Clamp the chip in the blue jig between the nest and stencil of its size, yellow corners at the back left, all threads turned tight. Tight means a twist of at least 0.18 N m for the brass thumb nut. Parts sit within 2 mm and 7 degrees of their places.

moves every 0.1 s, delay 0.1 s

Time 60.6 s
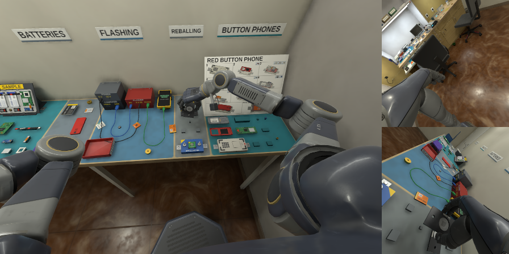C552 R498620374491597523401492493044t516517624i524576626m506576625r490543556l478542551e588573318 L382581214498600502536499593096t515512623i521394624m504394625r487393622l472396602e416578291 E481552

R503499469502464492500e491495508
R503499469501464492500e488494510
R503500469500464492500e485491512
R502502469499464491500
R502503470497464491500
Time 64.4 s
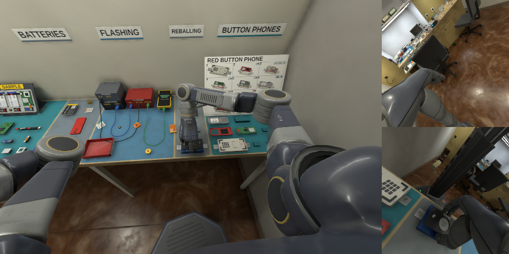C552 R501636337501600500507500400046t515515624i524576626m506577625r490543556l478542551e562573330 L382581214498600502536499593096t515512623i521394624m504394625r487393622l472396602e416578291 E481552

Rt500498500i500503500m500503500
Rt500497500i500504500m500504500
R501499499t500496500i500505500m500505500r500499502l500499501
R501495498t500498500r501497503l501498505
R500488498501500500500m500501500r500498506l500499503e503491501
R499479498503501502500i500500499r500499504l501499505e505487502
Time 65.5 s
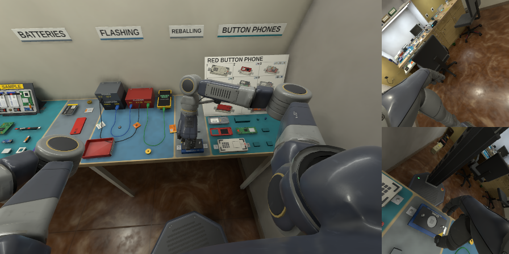C552 R496623335483595527493526404055t515511624i524582626m506582625r490540563l478540558e577567326 L382581214498600502536499593096t515512623i521394624m504394625r487393622l472396602e416578291 E481552

R469493492512517527500r500500502l501499501e525525480
R461494492503519528500r500500502e513533482
R453496492492521524500
R449500492483522518500
R452503494477521508500
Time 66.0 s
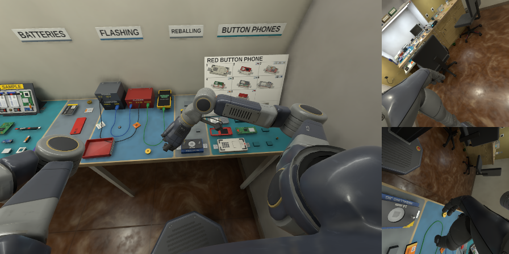C552 R474619333458579545447519417055t515511624i524582626m506582625r490540566l479539559e579583319 L382581214498600502536499593096t515512623i521394624m504394625r487393622l472396602e416578291 E481552

R457506495473519497500e458503518
R464508496473516488500e452490523
R470509498475515483500e449485521
R475513499479513481500e450487515
R480516499483510481500e452490509
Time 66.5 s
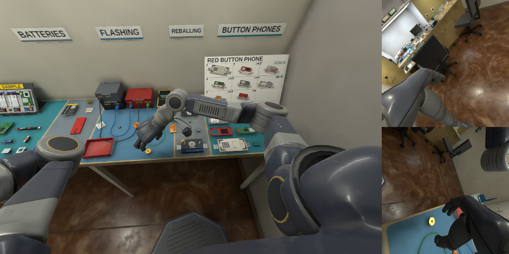C552 R454624330483598514421495438055t515511624i524582626m506582625r490540566l479539559e554579329 L382581214498600502536499593096t515512623i521394624m504394625r487393622l472396602e416578291 E481552

R488517498489506487500e468497503
R495515499495503495500e485502500
R500509499499501499500e496503499
R502502499
hold
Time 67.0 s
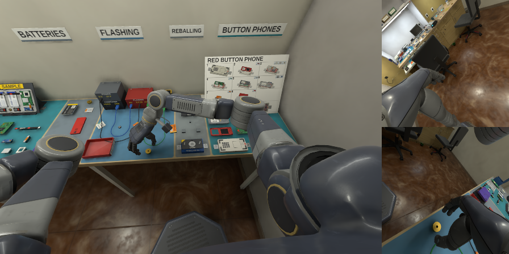C552 R450632329500600500416500445055t515511624i524582626m506582625r490540566l479539559e545579330 L382581214498600502536499593096t515512623i521394624m504394625r487393622l472396602e416578291 E481552

hold
R501506500t500504500i500496500m500496500
R501512500500500500500t500505500i500495500m500495500
R501514500t500505500i500495500m500495500
R501514500t500504500i500494500m500495500
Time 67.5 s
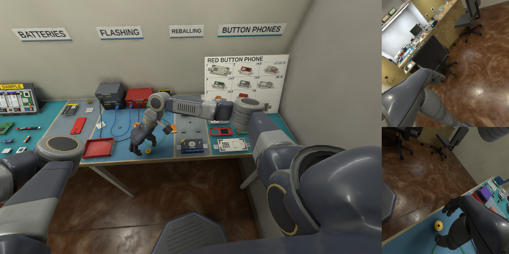C552 R450635329500600500416500445048t515515624i524578626m506578625r490540566l479539559e545582329 L382581214498600502536499593096t515512623i521394624m504394625r487393622l472396602e416578291 E481552

R501511499t500504500m500495500
R501507499t500504500
R501503499t500502500i500498500m500499500
Rt501510499i499494499m500495499r500501498l500500499
Rt500502500i500499500m500499500r500501500l501500500
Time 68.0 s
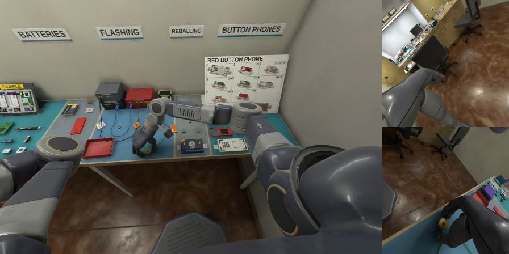C552 R450640329500600500416500445037t515520624i524572626m506573625r490540566l479539559e545584328 L382581214498600502536499593096t515512623i521394624m504394625r487393622l472396602e416578291 E481552

Rt500499500i500502500m500501500r500500501l500500501
Rt499502500i500496500m500497500l500500501
Ri500495500m500496500
Rt500504500i500495500m500496500
Rt500504500i500495500m500496500
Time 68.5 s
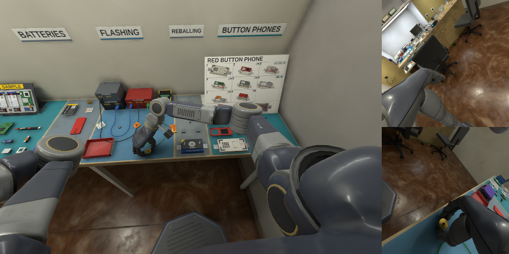C552 R450640329500600500416500445025t515526624i524566625m506567625r490540566l479539560e545584328 L382581214498600502536499593096t515512623i521394624m504394625r487393622l472396602e416578291 E481552

Rt500504500i500495500m500496500
Rt500504500i500495500m500496500
Rt500499500i500499500m500496500
Rm500498500
Rt501508498i499495498m500499499r500500499l500500499
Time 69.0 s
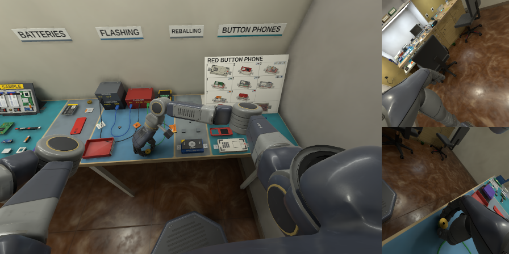C552 R450640329500600500416500445021t515526625i524562626m506563625r490540566l479539560e545584328 L382581214498600502536499593096t515512623i521394624m504394625r487393622l472396602e416578291 E481552

Rt501515496i499492498m500497498r500500497l500500497
Ri499493498l501500497
R501496499m500495498r500500497
R501492499t502511497r500500497l501501497
R501490500i499493498r500500497
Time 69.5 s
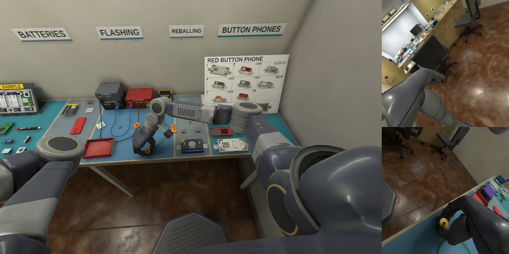C552 R450638329500600500416500445018t514529624i524561626m506563625r490540562l479540556e545583329 L382581214498600502536499593096t515512623i521394624m504394625r487393622l472396602e416578291 E481552

R501490499r500500497l500500498
R501489499r500500497l500500498
R500489499e499492503
R500491499r500501498l500501498
R501494499
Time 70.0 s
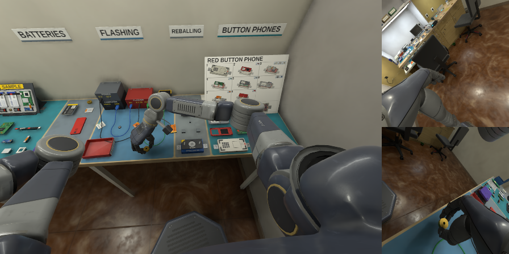C552 R450633329500600500416500445018t514529624i524561626m506563625r490540558l479540553e545580330 L382581214498600502536499593096t515512623i521394624m504394625r487393622l472396602e416578291 E481552

hold
R501498500t503511497r500501499l500501499
hold
hold
R505493499503500504500r499501499
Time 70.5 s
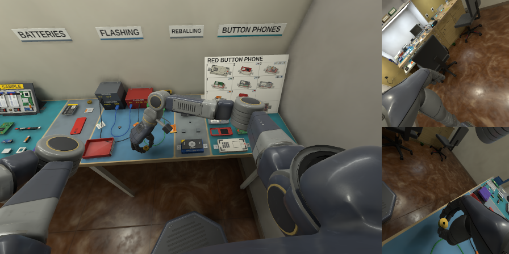C552 R450632330500600500416500445018t515529624i524561626m506563625r490541557l478542551e545580330 L382581214498600502536499593096t515512623i521394624m504394625r487393622l472396602e416578291 E481552

R510487499507499509500
R518487500512499515500
R525488500515499518500e551514486
R536488501517498518500e559516477
R545488503517497515500e560514470
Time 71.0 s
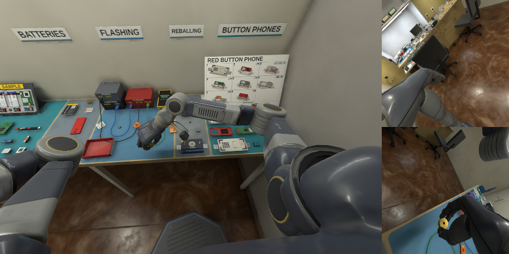C552 R461626331473594523419491442018t515529624i524561626m506563625r490542556l478542551e569585323 L382581214498600502536499593096t515512623i521394624m504394625r487393622l472396602e416578291 E481552

R550490505511497505500t501512497r500501499e549504474
R551494507503497495500t501514497i498492498m500494498e534491484
R546499509491497486500t502515496i498491497m500493497
R539502510482497480500t502516495
R529505509479498480500
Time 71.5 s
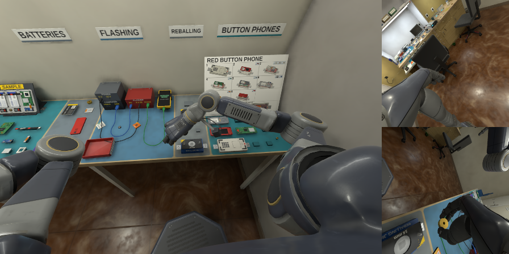C552 R486624335482597519422498437017t515529624i524561626m506563625r490543556l478542551e585581317 L382581214498600502536499593096t515512623i521394624m504394625r487393622l472396602e416578291 E481552

R520508507479498483500
R511510503486499490500e485494511
R504510500494500496500
R502506499
hold
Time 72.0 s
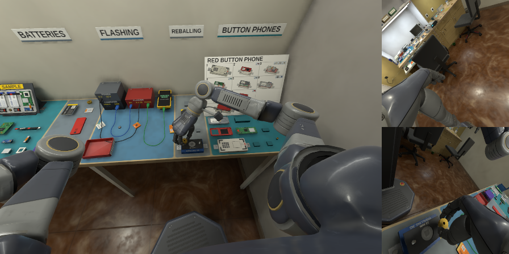C552 R493629336498600497423497437017t515530624i524561626m506563625r490543556l478542551e579579321 L382581214498600502536499593096t515512623i521394624m504394625r487393622l472396602e416578291 E481552

hold
hold
R499500499500500499500
R499500499500500498500
R500502499
R501504499
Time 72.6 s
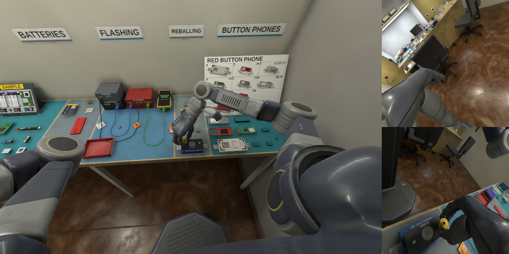C552 R492629336500600498423498437017t515530624i524561626m506563625r490543556l478542551e579578322 L382581214498600502536499593096t515512623i521394624m504394625r487393622l472396602e416578291 E481552

R501505499
R500505499
R500504499
R500504499
hold
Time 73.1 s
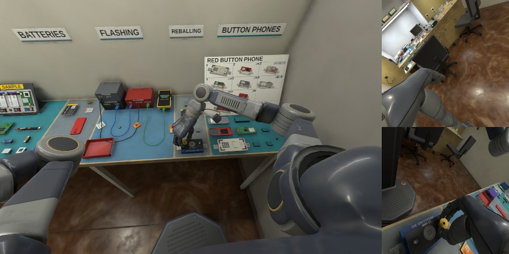C552 R492632336500600497423498437017t515530624i524561626m506563625r490543556l478542551e578580321 L382581214498600502536499593096t515512623i521394624m504394625r487393622l472396602e416578291 E481552

hold
Rt502512497i499493498m500495498
Rt501504499i500498499m500498499
Rt500499500i500501500m500501500
Rt500498500i500502500m500502500
Rt500497500i500503500m500503500
Rt500497500i500503500m500503500
Rt500498500i500504500r500500501l500500501
Ri500504500r500498504l501498503
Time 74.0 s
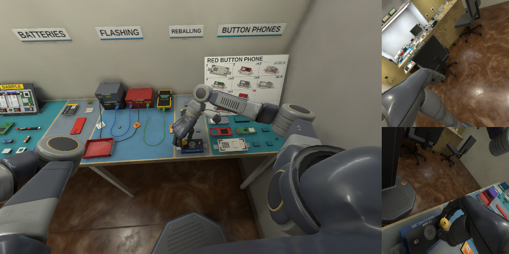C552 R492633336500600497423498437026t514525624i524566626m506567625r490543556l478542551e578580321 L382581214498600502536499593096t515512623i521394624m504394625r487393622l472396602e416578291 E481552

R499499501r500497505l500499503
R490499510502500500500m500501501r500499506l501498505
R482498517503500500500r500500503l500499503
R486499501r500500502l500500503e488494508
R498499481r500500502l500500502e505498499
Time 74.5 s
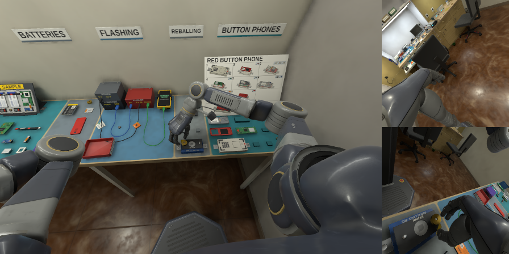C552 R487632339500600500423500437028t514525624i524568626m507568626r490540563l478540557e573578324 L382581214498600502536499593096t515512623i521394624m504394625r487393622l472396602e416578291 E481552

R514499472e520504489
R525499475500500500500r500500502l501500501e526504485
R526500487t508506501r500500502l501500501
R518500504t507507500
R502499521t502502500
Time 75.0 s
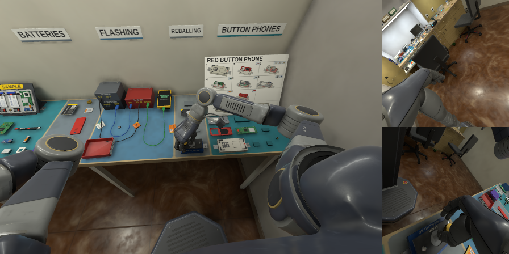C552 R496632333500600500423500437028t515525625i524568626m507568626r490540566l479539559e583579319 L382581214498600502536499593096t515512623i521394624m504394625r487393622l472396602e415578291 E481552

R487500528
R477500524t499499500e473494516
R475500513m499494498
R485499493i498495499m500498499
R498499476i499499500
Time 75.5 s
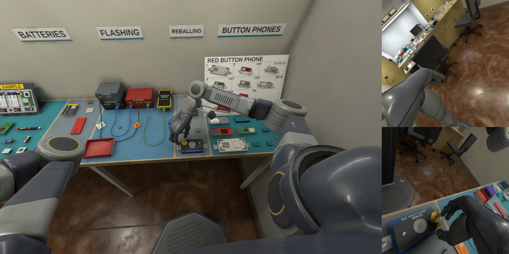C552 R487632339501600499423500437028t515525625i524568625m506568625r490540566l479539559e573579324 L382581214498600502536499593096t515512623i521394624m504394625r487393622l472396602e416578291 E481552

R514499471m500501500e520502490
R525499475
R526500487t508506500
R518500505t505507499
R502500521t501502500
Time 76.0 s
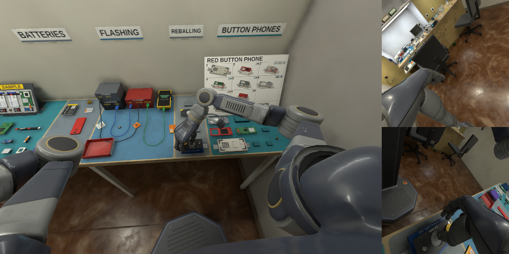C552 R497632333500600500423500437028t515525624i523568626m506569625r490540566l479539559e583580319 L382581214498600502536499593096t515512623i521394624m504394625r487393622l472396602e415578291 E481552

R486500529e478495515
R476500524m499496500e473494517
R475500513i500497499m499494499e476496513
R485499493i499495499
R498499476i500499500
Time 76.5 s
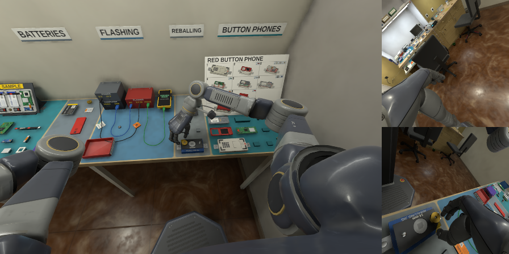C552 R487632339501600500423500437027t516526625i524568625m506568625r490540566l479539559e574578324 L382581214498600502536499593096t515512623i521394624m504394625r487393622l472396602e416578291 E481552

R514499471m500501500
R525499475
R525500487e521500488
R518500505t505506499
R502500522t501502500
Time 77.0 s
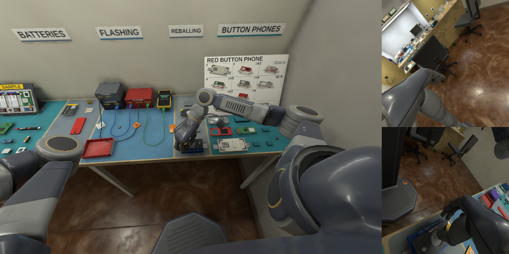C552 R497632333500600500423500437028t515525625i524568626m506569625r490540566l479539559e583579319 L382581214498600502536499593096t515512623i521394624m504394625r487393622l472396602e415578291 E481552

R487500528t500500499
R477499524t499499500m500496499
R475499513m500494498e476494514
R485500493i499495499m500498500
R498499476
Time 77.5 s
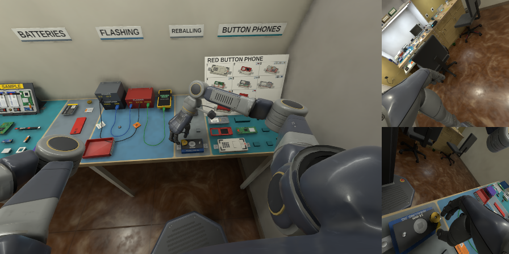C552 R488632339501600500423500437028t515525624i524568626m507568625r490540566l479539559e574578324 L382581214498600502536499593096t515512623i521394624m504394625r487393622l472396602e416578291 E481552

R514499471
R524499475t501501500
R525500487t508506500m500501500e521500488
R518500505t506507499i500501500
R502500522t501502500
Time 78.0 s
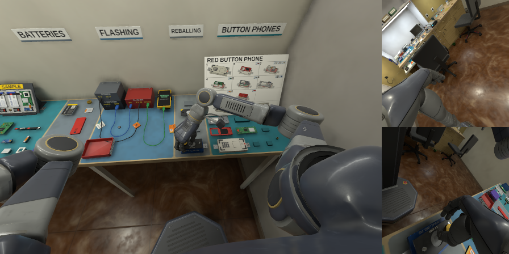C552 R497632333500600500423500437027t515526624i524568625m506568625r490540566l479539559e583579319 L382581214498600502536499593096t515512623i521394624m504394625r487393622l472396602e415578291 E481552

R487500529
R477500524t499499500m499496499
R475500515i499497500e475494514
R484499506i499494499
Ri500498500
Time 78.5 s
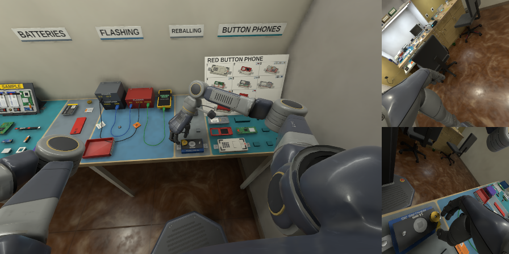C552 R487632342501600499423500436028t515525624i524568626m506568625r490540566l479539559e572577325 L382581214498600502536499593096t515512623i521394624m504394625r487393622l472396602e416578291 E481552

hold
R501499498i500501500
Rm500501500
hold
R501500492
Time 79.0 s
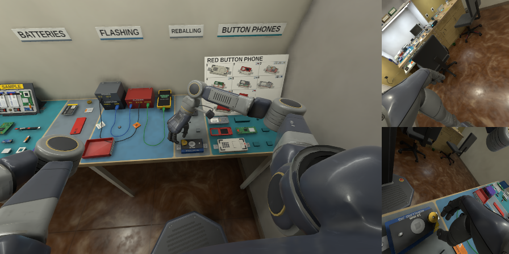C552 R487632342500600500423500437028t515525624i524568625m506569625r490540566l479539559e572577325 L382581214498600502536499593096t515512623i521394624m504394625r487393622l472396602e416578291 E481552

R501500480
R508499473
R520499473
R526500480e525500486
R523499495t509508500
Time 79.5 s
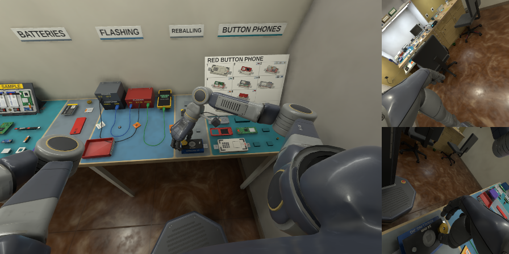C552 R494632331500600500423500437031t513522624i524568625m506569625r490540566l479539559e582579319 L382581214498600502536499593096t515512623i521394624m504394625r487393622l472396602e416578291 E481552

R510499514t503504500
R493500527t500501500
R481500527m500499500
R475500519e473494516
R479500503i499495499
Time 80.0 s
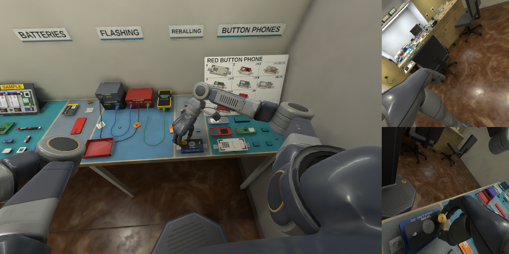C552 R490632341500600500423500436029t515526624i524571626m506569625r490540566l479539559e575578324 L382581214498600502536499593096t515512623i521394624m504394625r487393622l472396602e416578291 E481552

R491499483
R506499472
R520499472
R526500480e525501486
R523500495t509508500
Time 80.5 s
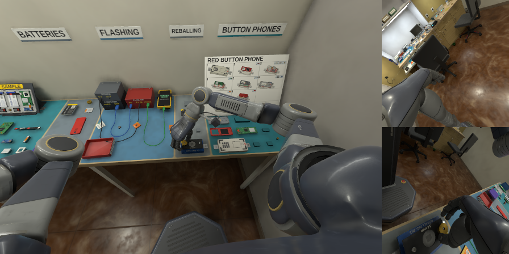C552 R494632331500600500423500437030t513523625i524568625m506568625r490540566l479539559e582579320 L382581214498600502536499593096t515512623i521394624m504394625r487393622l472396602e415578291 E481552

R511499514t503503500
R494500527
R481500527t499500500
R475500520e473496515
R479499503m500497499e483495510
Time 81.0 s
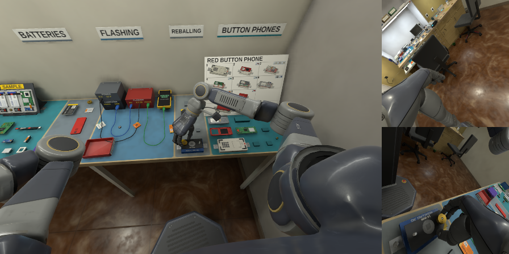C552 R490632341500600500423500436029t515526625i524570625m506569625r490540566l479539559e575578324 L382581214498600502536499593096t515512623i521394624m504394625r487393622l472396602e416578291 E481552

R490499483i499497500
R506499472i500499500
R520499471
R526500480t506502500e525503485
R523500495t510508499i500501500e517499490
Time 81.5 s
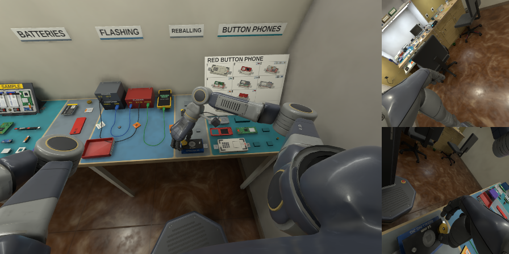C552 R494632331500600500423500437030t513522625i524568625m506568625r490540566l479539559e582579319 L382581214498600502536499593096t515512623i521394624m504394625r487393622l472396602e415578291 E481552

R511500514e501498500
R494500527t500501500e484496511
R481500527
R475500520
R479500503i499495499
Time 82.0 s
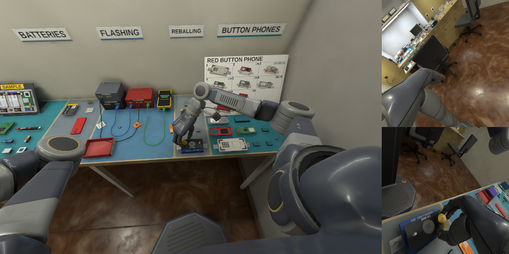C552 R490633341500600499423500436029t516526624i524571626m507568625r490540566l479539559e575578324 L382581214498600502536499593096t515512623i521394624m504394625r487393622l472396602e416578291 E481552

R490499483i499497500
R506499472i500499500e514501493
R521499472e526501487
R526500480e525502486
R523499495t509507499
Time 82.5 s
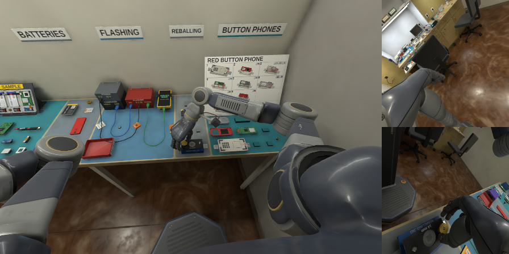C552 R494632331500600500423500437030t513523625i524568625m507568625r490540566l479539559e582579320 L382581214498600502536499593096t515512623i521394624m504394625r487393622l472396602e416578291 E481552

R511499514t503503499
R494500526t500501500
R481500527t499499500
R474500520e472494516
R478500511
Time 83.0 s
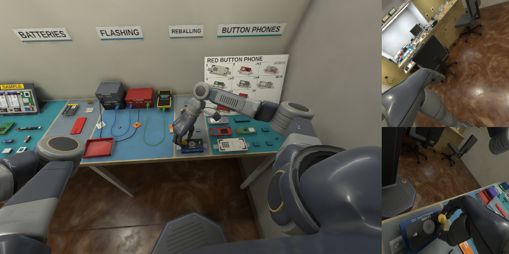C552 R490632341500600500423500436029t515525624i524570626m507569625r490540566l479539559e575578324 L382581214498600502536499593096t515512623i521394624m504394625r487393622l472396602e416578291 E481552

R490500502
hold
hold
hold
hold
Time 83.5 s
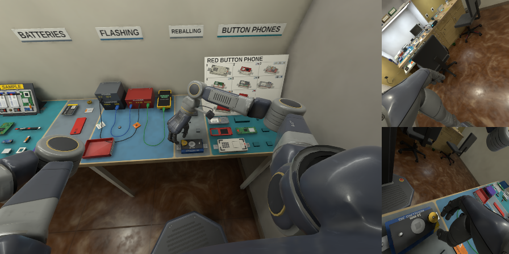C552 R487632342500600500423500437028t515525624i524568625m507568625r490540566l479539559e572578325 L382581214498600502536499593096t515512623i521394624m504394625r487393622l472396602e416578291 E481552

R501500487
R503500474
R514499471e520502490
R524499476
R525499487t509505501
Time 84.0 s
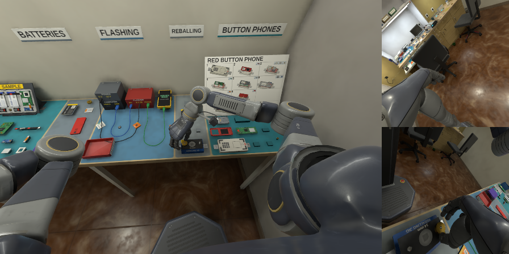C552 R493633331500600500423500437033t510520624i524568625m507568625r490540566l479539559e581579320 L382581214498600502536499593096t515512623i521394624m504394625r487393622l472396602e416578290 E481552

R518499504t507507500
R503500521t501502500
R487500529e478494515
R476500525
R475499514
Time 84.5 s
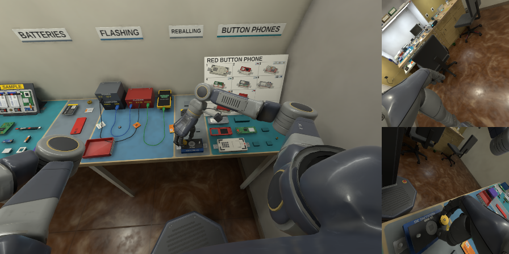C552 R491632341500600499423500436030t515526624i525572626m507569625r490540566l479539559e576578324 L382581214498600502536499593096t515512623i521394624m504394625r487393622l472396602e416578291 E481552

R489493500i498495499
R504487490502500500500i499499500
R512489486504500497500
R513495487505500494500
R508499493504500495500
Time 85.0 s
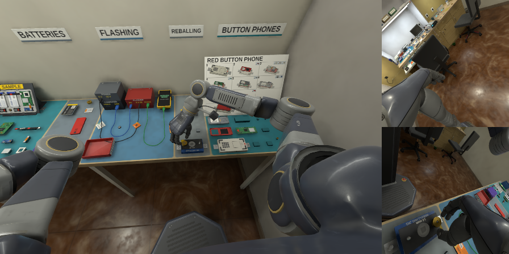C552 R492629337505600505423507437027t515526624i523568625m507568625r490540566l479539559e577575324 L382581214498600502536499593096t515512623i521394624m504394625r487393622l472396602e415578291 E481552

R503500498
hold
hold
Rt500504500i501496500m500496500
Rt500508500i501491500m500492500
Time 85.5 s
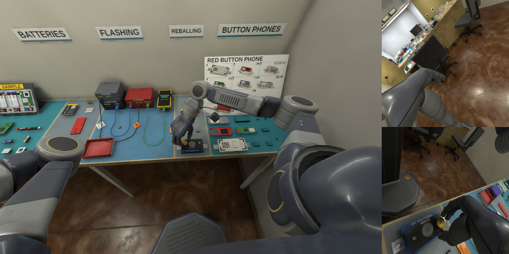C552 R493629337507600506423509437025t515527624i523567625m507567625r490540566l479539559e578574324 L382581214498600502536499593096t515512623i521394624m504394625r487393622l472396602e416578291 E481552

R500499499t500509498i500496499m500496499r500500499
Rt500502500i500497500m500498500r500499500
Rt500502500i500496500m500496500r500500501
Ri500496501m500496501r500500501
Rt500503500i500497500m500496500
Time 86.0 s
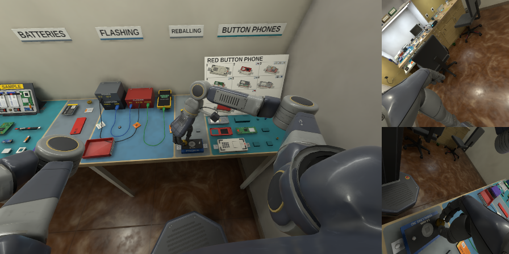C552 R493629337507600506423509437010t515534624i524559626m507559625r490540566l479539559e578574324 L382581214498600502536499593096t515512623i521394624m504394625r487393622l472396602e416578291 E481552

Rt500508498i499495498m499496498r500500499
Rt502521492i498489495m499490495r500500497l500500498
Rt500501500i500499500m500499500r500500499l500499500
R500500499t501504499i499497500m500498500r500500499l500500499
R500504499t500497501i500500501m500501501r500500497l501501497
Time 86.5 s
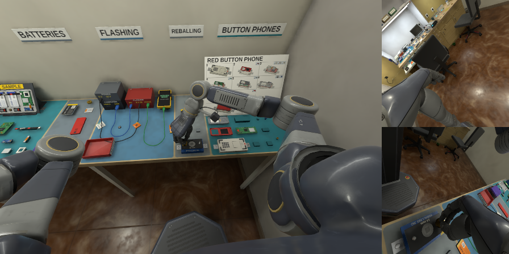C552 R493629337507600506423509437000t516542622i523554624m506554624r490540565l479539558e578574324 L382581214498600502536499593096t515512623i521394624m504394625r487393622l472396602e416578291 E481552

R500509499t499494502i501504501m500504502r500500501l500500501e498500501
R501510499i501504501l500500502e498500501
R502511500501503499500i501506502r500500502l500500502e501505498
R502514501500520499500i501507503r500500501l500500501e511507492
R502516503500538499500i502510504m501505503
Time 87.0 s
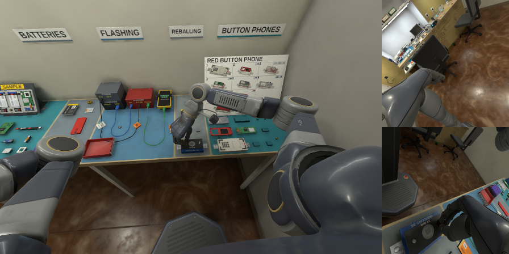C552 R492631337507600505416508447000t514536624i522549622m506553623r490540565l479539559e580575324 L382581215498600502536499593096t515512623i521394624m504394625r487393622l472396602e416579292 E481552

R504516504501545499500i502513504m501507503
R505515505500546499500t502501500i503516505m501507504
R506516504499546499500i503518506m501507505e515523480
R506515504499545499500t503503500i502511505m500505504e508537478
R506515504499531499500t504508498i501506503m499501502r500501498l501500498e502528485
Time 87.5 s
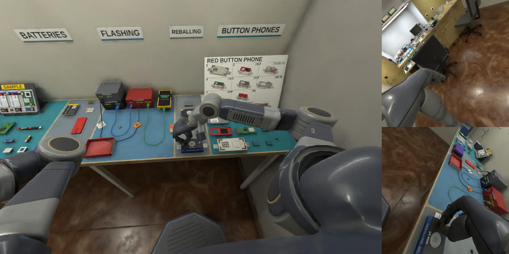C552 R492631338507600499404507528001t512536624i522548622m507557622r490540566l478539560e589582315 L382581215498600502536499593096t515512623i521394624m504394625r487393622l472396602e416579292 E481552

R506515504499513498500t504514495i501503501m499497500r500500497
R506515504499504498500t505513496m500498501r500500497l501500497
Rt505511497i501504502m500499501r500500497
R505515503499502498500r500500497l501500498
R506515502499516498500r500500497l500500498
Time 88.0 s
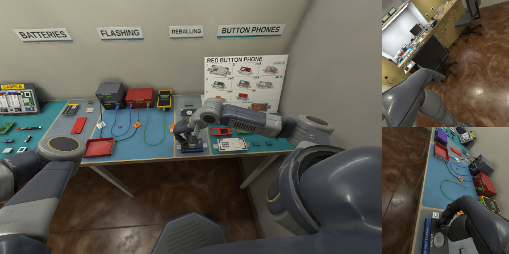C552 R492631338507600497408507539000t512537624i522548621m506554622r490540561l479539556e589584314 L382581215498600502536499593096t515512623i521394624m504394625r487393622l472396602e416579292 E481552

R507516501499534498500t504509497i500505502m500501501r500500497l500500498
R506516501499531499500t505508498m500502502l500500498
R506515501499515499500r500501498l500501498
Rt507512496i501504502m500498501
Rt508515495i501502502m499496501r499501498l500501499
